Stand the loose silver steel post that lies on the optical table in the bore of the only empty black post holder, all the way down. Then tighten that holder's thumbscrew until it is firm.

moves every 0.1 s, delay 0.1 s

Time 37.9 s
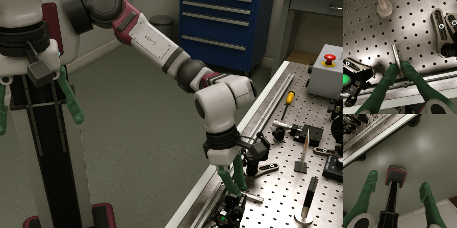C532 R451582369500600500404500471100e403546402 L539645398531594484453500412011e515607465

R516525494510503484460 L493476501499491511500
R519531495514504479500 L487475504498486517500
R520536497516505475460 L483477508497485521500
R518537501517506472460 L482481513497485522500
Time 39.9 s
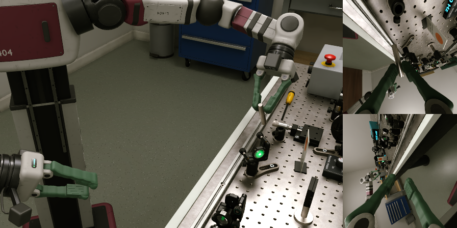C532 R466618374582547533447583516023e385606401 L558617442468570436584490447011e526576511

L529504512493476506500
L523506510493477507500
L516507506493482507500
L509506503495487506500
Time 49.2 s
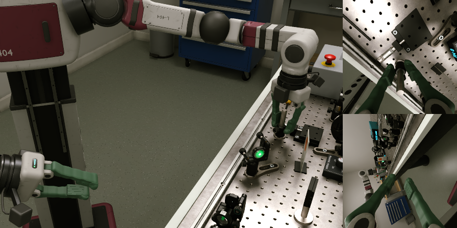C532 R466618373582547533446583516023e385606401 L574636451500600500561500421023e529582491

L456480484498506508500
L447486479498506510500
L445491476498506510500
L445494475498505510500
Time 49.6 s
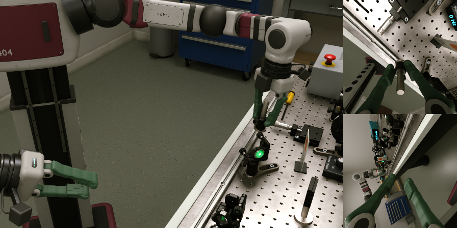C532 R466618374582547533447583516023e385606401 L556627445491600497555503416023e529580495

L446497472497505510500
L448499468495505509500
L451501464494504509500
L454502460494503508500
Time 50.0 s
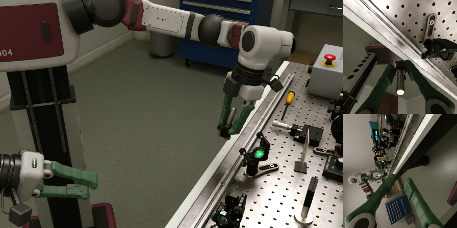C532 R466618374582547533447583516023e385606401 L533626432478597494547506412023e528586490

L457503457494503507500
R501501500 L459504456494503507500
R505503502 L460505456494502506500
R511506505 L460505456495502505500
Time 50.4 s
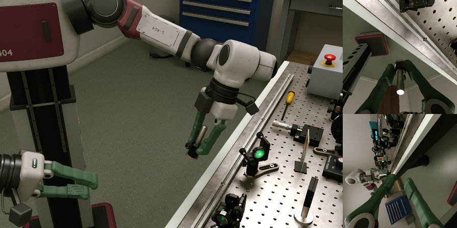C532 R466618373582547532447583516023e385606401 L514628414467593488542503410023e523598475

R516509507 L461504456496502505500
R518510507 L462503457496502504500
R515509507 L465503461497502503500
R510506505 L470502467498502502500
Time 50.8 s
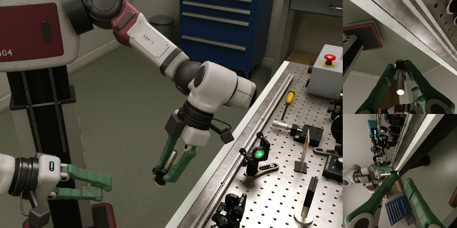C532 R472622376582547533447583516023e389606403 L497630394459590483539501408023e512605456

R506503502 L477501476
L485500484499500501500
R500499501 L493500493
hold
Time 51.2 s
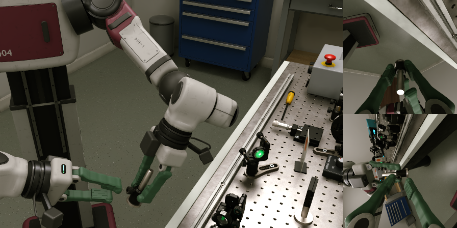C532 R475624377582547533447583516023e391605404 L486631382457589483537500407023e504606446

L500499500
L500499500
hold
hold
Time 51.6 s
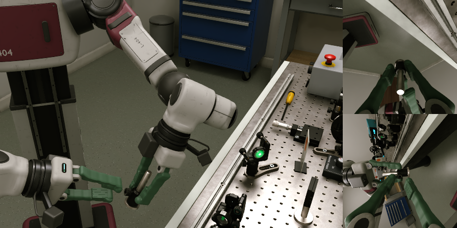C532 R476624377582547533447583516023e391605404 L486631382457588483538500407023e504606445

hold
R505503502499498501500
R511506503499497503500
R513507504499497503500
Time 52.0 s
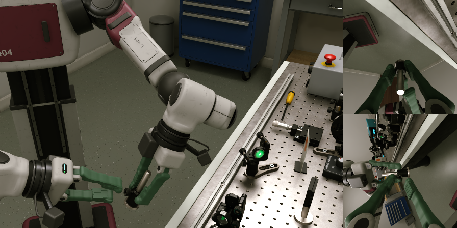C532 R476624378581547533446583514023e392604403 L486631382457588483538500407023e504606445

R513507504499498503500
R510505503499499502500
R506503503
R503502502
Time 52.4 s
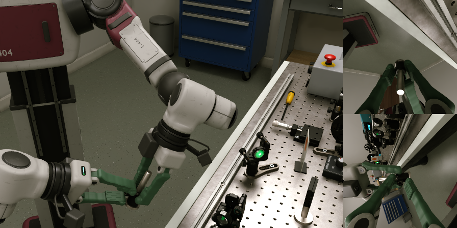C532 R482627379578551536442581511023e397596402 L486631382457588483538500407023e504606445

hold
L500499500
R500500501500500500484
hold
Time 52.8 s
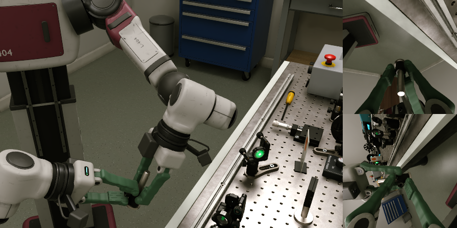C532 R483628380578551535442581511023e398596402 L486631382457589483538500407023e504606445

hold
R499499500
hold
hold
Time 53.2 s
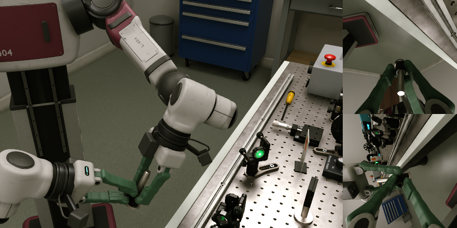C532 R483628380578551536442581511014e398596403 L486631382457588482538500407023e504606445

hold
hold
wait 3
R500499500508505503500
R500499500517511507500
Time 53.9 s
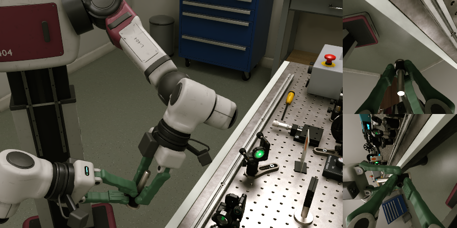C532 R483628380578551536442581511013e398596403 L486631381457588482538500407023e504606445

R500499499527518512500
R500499499536524516500
R499499500540526518500
R499499500540527518500 L499500501500501500500
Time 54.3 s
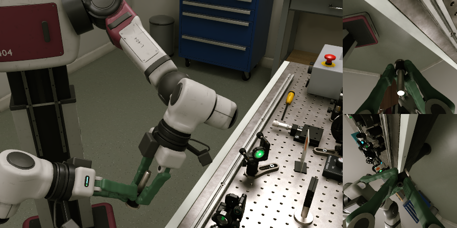C532 R483628380578551536438556555013e398595402 L486631381457588482538500407023e504606445

R499499499540527518500
R500499499541527518500
R500499499541527518500
R500499499541528518500
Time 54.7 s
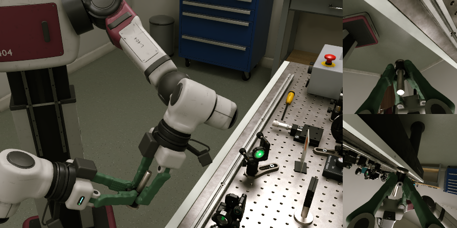C532 R483628380578552536463492592013e398595402 L486631381457588482537500407023e504606445

R499499499540528518500
R499500499540527518500
R500500499541527518500
R500500499541527518500
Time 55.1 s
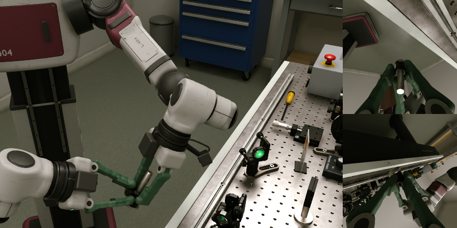C532 R483628380578552536510433574013e398596403 L486631381457588483537500407023e504606445

R500499499540527518500
R499499499540527518500
R499500499541527518500
R499500499541527518500
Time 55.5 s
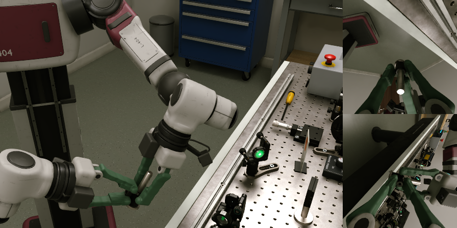C532 R483628380578551536552415510013e398596402 L486631381457588483537500407023e504606445

R500500499540527519500
R500500499540527519500
R499500499540527518500
R499500499538526517500
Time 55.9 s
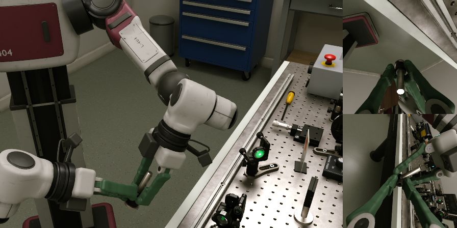C532 R483628380578551536562449440013e398595402 L486631381457588483537500407023e504606445

R499500499534523515500
R499500499531520514500
R500500499528518512500
R500500499525517511500
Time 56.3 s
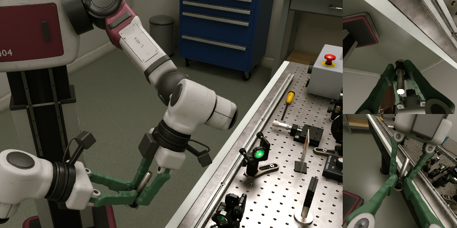C532 R483628380578551536540503409013e398595402 L486631381456588483537500407023e504606445

R499500499521515510500
R499500499519513509500
R499500499518512508500
R499499499517512508500
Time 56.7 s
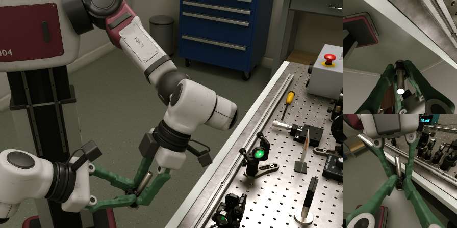C532 R483628380578551536516539409013e398596402 L486631381457588483537500407023e504606445

R499500499516511507500
R499500499515510507500
R499500499514509506500
R499500499513509506500
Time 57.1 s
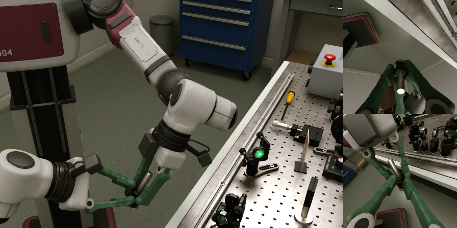C532 R483628380578551536496561421013e398596402 L486631382456588483537500407023e504606445

R499501500512508506500
R499501500510507505500
R499500500506504503500
hold
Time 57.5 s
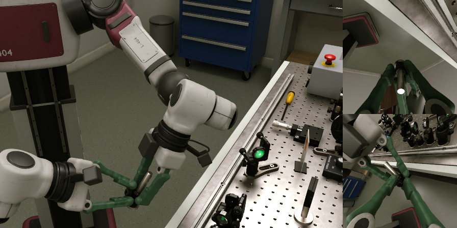C532 R483628380578551535482573435013e398596403 L486631382457588483537500407023e504606445

hold
R499500500500500500510
hold
hold
hold
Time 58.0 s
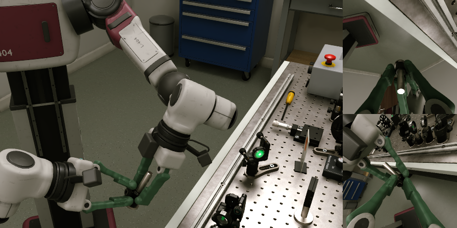C532 R483628380578551536480574436014e398596402 L486631382457588483537500407023e504606445

R500500500
hold
R499499500500500500527
R494496498
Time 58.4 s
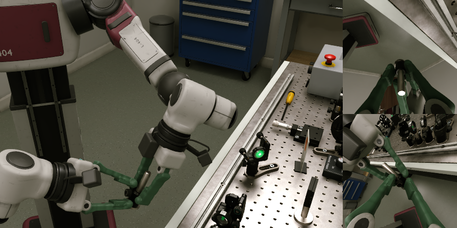C532 R483628380578551536480574436024e398595402 L486631382457588483537500407023e504606445

R488493496 L501499502
R481489494 L506498508
R476487492 L514498516500499499500
R474486492 L523497526501498498500
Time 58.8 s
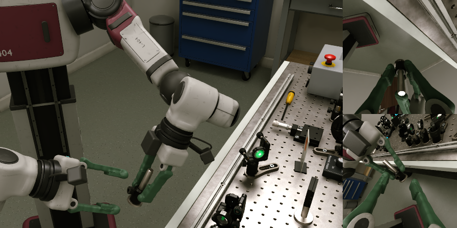C532 R476624377578552535480574436050e394599402 L488631384457589483537500407023e505606447

R475486493 L530496534501498498500
R481489495 L536495540502498497500
R487493497 L538495543503498496500
R493496499 L539495544504498496500
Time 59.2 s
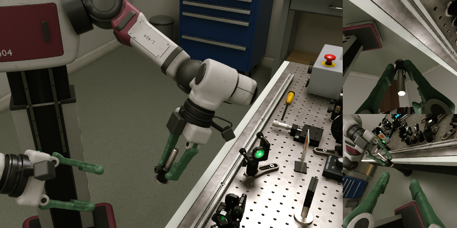C532 R467619374578552535480574436050e387602400 L502629400461591483541500409023e515605460

L539494545505498495500
L540494545505498494500
L540494543506498494500
L542495542507497493500
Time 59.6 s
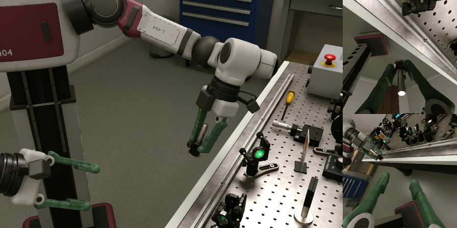C532 R466618374578551536480574436050e386603399 L520627420469594488544503410023e524596479

L544496540506497492500
L548499535505496492500
L551501531505496492500
L553503527504495491500
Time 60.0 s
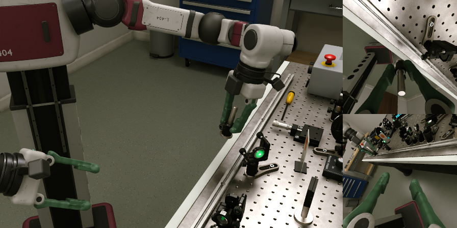C532 R465618374578551536480574436050e386603399 L540626437480598495549505413023e528584492

L554505524503494491500
L554508523502494490500
L552512520502494490500
L542517515502495492500
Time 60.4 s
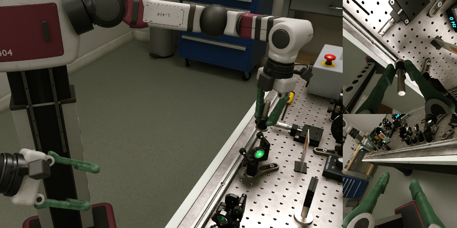C532 R466618374578551536480574436050e386603399 L564629448493600497557502418023e529579495

L529521510502495494500
L515520504502497496500
L504517500
L500512499
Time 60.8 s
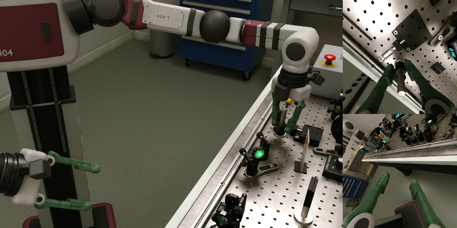C532 R466619374578552536480574436050e386603399 L575637452500600500561500421023e529582490

L499508500500500500513
L499504500
hold
hold
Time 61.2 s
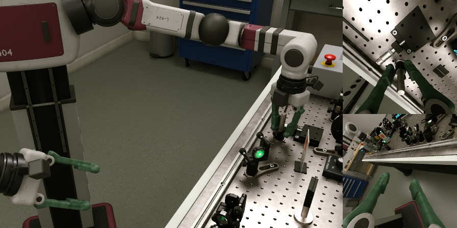C532 R465618374578551536480574436050e386603399 L575640452500600500561500421026e529584489

hold
hold
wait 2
L500491500500500500506
L500481500
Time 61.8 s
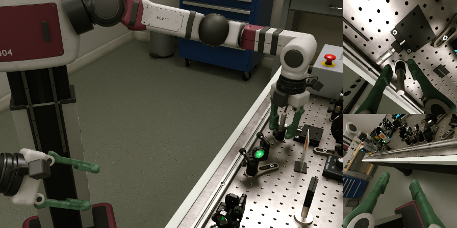C532 R465618374578551536480574436050e386603399 L575640452500600500561500421036e529584489

L499472500
L498466500
L497462501
L495461501500500500528
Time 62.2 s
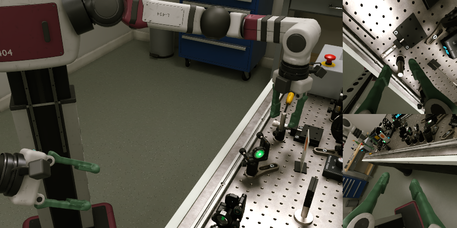C532 R466618374578551536480574436050e386603399 L574629452500600500561500421042e530578490

L489464503
L484469504
L485478504
L490486503
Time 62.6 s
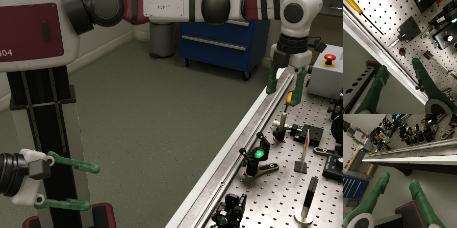C532 R466619374578551536480574436050e386603399 L570613453501600500561500421063e530570495

L495493502
hold
hold
hold
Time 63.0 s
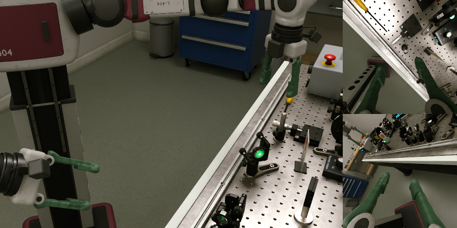C532 R465618374578551536480574436050e386603399 L567609453500600500561500421070e529566498

hold
hold
hold
hold
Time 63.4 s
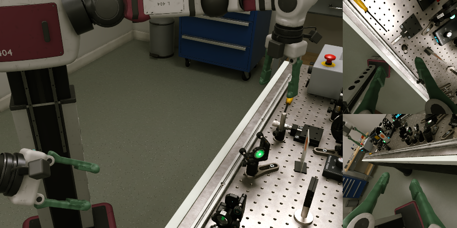C532 R465618374578551536480574436050e386603399 L567609453500600500561500421070e529566497

hold
hold
hold
hold
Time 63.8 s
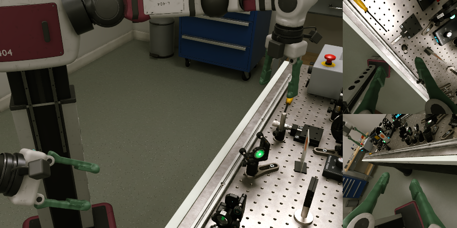C532 R466618374578551536480574436050e386603399 L567609453500600500561500421070e529566497

done
